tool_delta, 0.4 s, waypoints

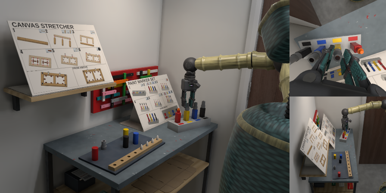R 274 421 1499, 1 100 0, -97 1 -23, 30. Base. Camera 1368, 1 25 97, 100 -5 0

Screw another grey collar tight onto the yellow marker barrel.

R500499500500500435470 B500500500
